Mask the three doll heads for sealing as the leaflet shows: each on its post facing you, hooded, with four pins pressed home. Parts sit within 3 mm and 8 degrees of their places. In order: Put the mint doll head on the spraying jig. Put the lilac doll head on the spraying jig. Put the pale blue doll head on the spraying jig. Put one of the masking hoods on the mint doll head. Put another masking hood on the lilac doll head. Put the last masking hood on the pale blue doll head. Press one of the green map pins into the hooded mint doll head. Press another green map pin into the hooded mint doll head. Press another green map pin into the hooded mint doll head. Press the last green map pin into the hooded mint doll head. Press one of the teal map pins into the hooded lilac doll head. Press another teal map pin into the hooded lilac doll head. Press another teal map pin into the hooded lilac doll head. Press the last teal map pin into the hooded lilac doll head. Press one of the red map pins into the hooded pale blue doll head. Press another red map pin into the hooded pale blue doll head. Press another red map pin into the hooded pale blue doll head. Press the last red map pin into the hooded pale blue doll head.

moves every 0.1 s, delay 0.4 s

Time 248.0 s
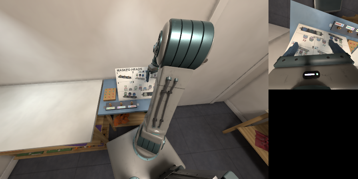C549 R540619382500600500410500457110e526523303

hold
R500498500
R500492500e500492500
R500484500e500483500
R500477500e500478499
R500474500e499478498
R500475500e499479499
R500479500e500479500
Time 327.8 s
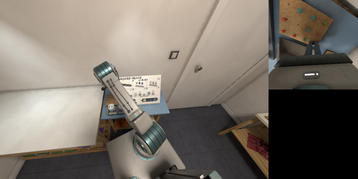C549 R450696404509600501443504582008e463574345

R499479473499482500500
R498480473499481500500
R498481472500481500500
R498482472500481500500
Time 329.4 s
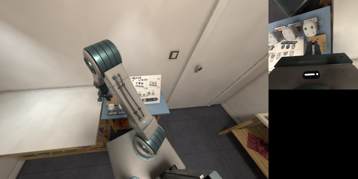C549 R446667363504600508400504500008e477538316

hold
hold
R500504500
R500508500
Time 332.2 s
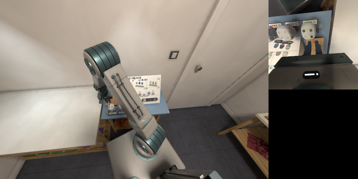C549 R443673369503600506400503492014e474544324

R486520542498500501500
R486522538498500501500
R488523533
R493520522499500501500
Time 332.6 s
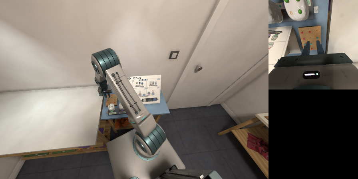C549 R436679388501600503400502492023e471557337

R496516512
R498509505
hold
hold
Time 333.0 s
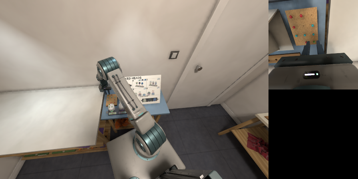C549 R432689401501600500400501492023e469571348

hold
R501505500
R501511500
R501513500
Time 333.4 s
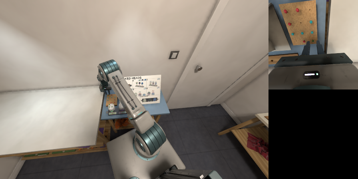C549 R431691403500600500400500492023e468574349

R500510500
R500506500
R500504500
hold
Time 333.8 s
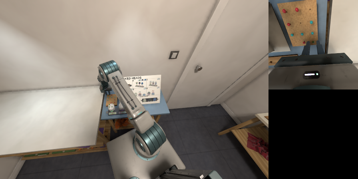C549 R431695403500600500400500492023e468576350

hold
R500499500500500500478
hold
hold
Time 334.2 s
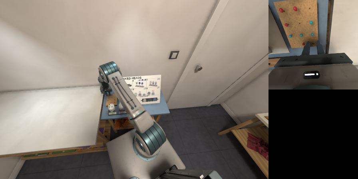C549 R431697403500600500400500492023e468578350

hold
R500498500
R500491500
R501483498
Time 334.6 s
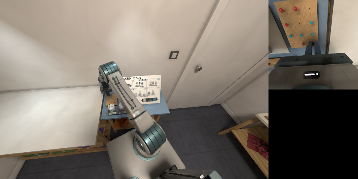C549 R431697403500600500400500492008e468577350

R505478491
R510476482e511471489
R514473471
R518471464
R519472461
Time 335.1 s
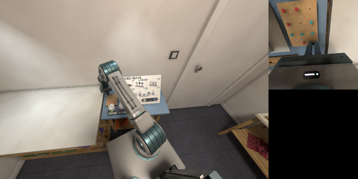C549 R432692402500600500400500492008e469572348

R520473460
R520475459
R521476458
R520480460
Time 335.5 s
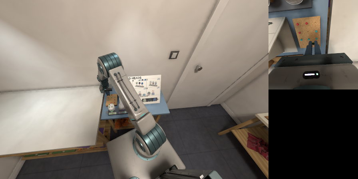C549 R438680389500600501400500492008e475555339

R519485463
R514495472
R509503482
R504505492
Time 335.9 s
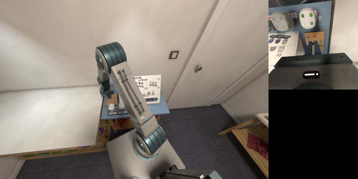C549 R447669371500600501400500492008e482541326

hold
hold
hold
R499504500
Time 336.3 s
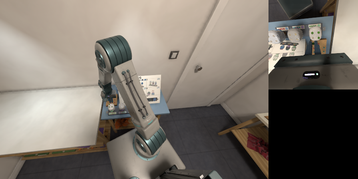C549 R452668361500600500400500492008e484537321

R499508500
R499511501
R500512501
R500512500
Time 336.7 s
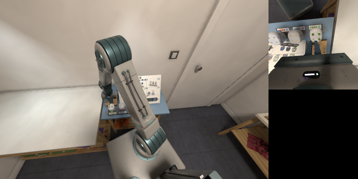C549 R452669360500600500400500492008e483538322

R500511499
R500511500
R500510500
R500508499
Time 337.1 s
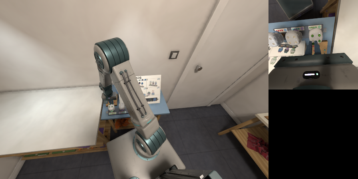C549 R451674361500600500400500492008e481540325

hold
R500504499
hold
hold
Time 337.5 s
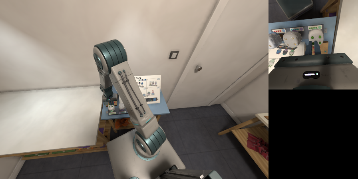C549 R451677361500600500400500492008e480542326

R500502499
R500501499500500500510
R500501500500500500506
R500500500
hold
R500498500
R500491502500501500500
R500484505500504500500
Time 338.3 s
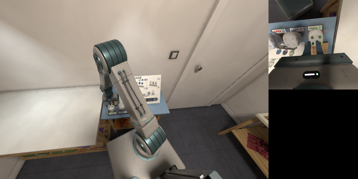C549 R452677361500600500400500492014e480542326

R500486511500509499500
R499493517501515499500
R499501521501518499500
R499505521501518499500
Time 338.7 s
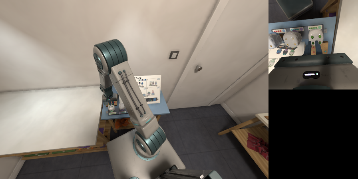C549 R452674361500600500400500493014e481540324

R499508522501518499500
R498509522501518498509
R499511521501518498500
R499512521501518499500
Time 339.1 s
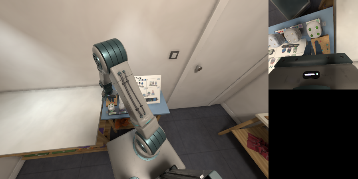C549 R451672369501600501401501515014e479542326

R499513521501518499500
R499513521501518499500
R498514521501517499500
R499515521501517499500
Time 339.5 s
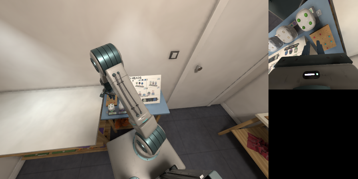C549 R451676378504600502409503542023e473549330

R499517521501518499500
R499518520501518499500
R499518516501514499500
R499516512501510499500
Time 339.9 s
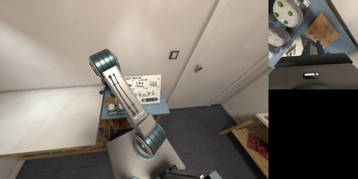C549 R450682387506600501423504564023e468557335

R500510507501506499500
hold
hold
hold
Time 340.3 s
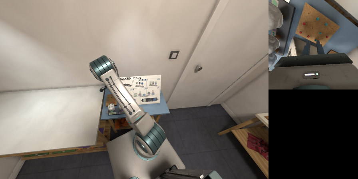C549 R450690395508600501440504580023e464566339

R500505500
R500510500
R500512500
R500510500
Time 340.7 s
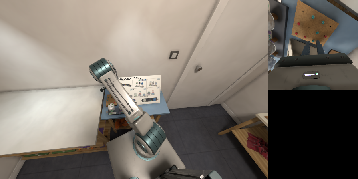C549 R450691396509600501443504582023e463567340

R500507500
R500504500
hold
hold
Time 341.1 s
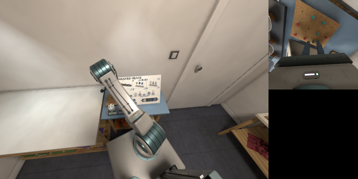C549 R450695396509600501443504582023e462570341

R501500500500500501478
hold
hold
hold
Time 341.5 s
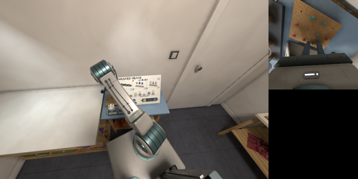C549 R450697396509600501443504582023e462571342

R499498499
R500489499500499500500
R500478497500498500500
R501468488500492500500
